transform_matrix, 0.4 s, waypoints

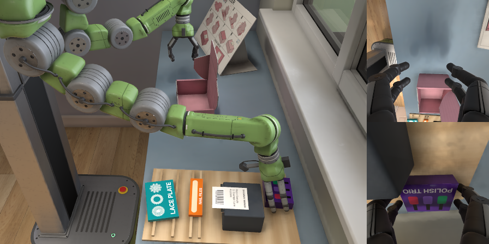R 752 -283 771, 31 -2 -95, 7 100 0, 115, tips 18 -66 147, 18 66 147, -18 65 147, -18 -65 147. L 438 378 864, 2 -20 -98, 99 11 0, 75, tips 18 46 147, 18 -46 146, -18 -46 146, -18 46 147. Base. Camera 492 -992 1623, -3 77 -64, 100 4 0
right matrix: -0.948 0.071 0.310 0.752 0.068 0.997 -0.023 -0.283 -0.310 -0.001 -0.951 0.771; gripper: 0.115; thumb: 0.018 -0.066 0.147; index: 0.018 0.066 0.147; middle: -0.018 0.065 0.147; ring: -0.018 -0.065 0.147
left matrix: -0.104 0.994 0.020 0.438 0.973 0.106 -0.205 0.378 -0.206 -0.002 -0.979 0.864; gripper: 0.075; thumb: 0.018 0.046 0.147; index: 0.018 -0.046 0.146; middle: -0.018 -0.046 0.146; ring: -0.018 0.046 0.147
base: 0.000 0.000 0.000

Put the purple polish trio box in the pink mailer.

right matrix: -0.948 0.071 0.309 0.752 0.067 0.997 -0.023 -0.283 -0.310 -0.001 -0.951 0.771; gripper: 0.092; thumb: 0.018 -0.054 0.147; index: 0.018 0.054 0.147; middle: -0.018 0.052 0.147; ring: -0.018 -0.053 0.147
left thumb: 0.018 0.046 0.146; ring: -0.018 0.046 0.146
